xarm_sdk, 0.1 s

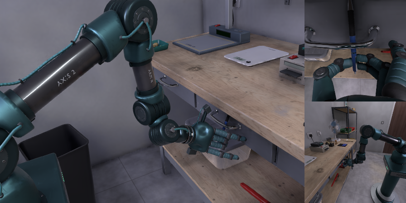R 691 122 699, 91 5 -42, 4 -100 -2, 3, tips 0 -13 129, 35 78 145, 12 8 130, -12 8 131, -35 77 145. Camera 176 -582 1280, 32 84 -44, 91 -40 -11
arm.set_servo_cartesian([690.6, 122.5, 699.1, -177.5, -65.0, 0.2])
arm.set_gripper_position(20)
arm.move_thumb(0.0, -13.2, 129.0)
arm.move_index(34.5, 77.7, 144.8)
arm.move_middle(11.5, 7.8, 130.3)
arm.move_ring(-11.5, 8.2, 130.7)
arm.move_little(-34.5, 77.4, 145.2)

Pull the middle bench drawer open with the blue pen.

arm.set_servo_cartesian([684.6, 122.6, 702.1, -177.5, -64.9, 0.2])
arm.set_gripper_position(0)
arm.move_thumb(0.0, 2.8, 117.8)
arm.move_index(34.5, 77.8, 144.8)
arm.move_middle(11.5, -5.0, 122.2)
arm.move_ring(-11.5, -5.4, 121.9)
arm.move_little(-34.5, 77.3, 145.3)
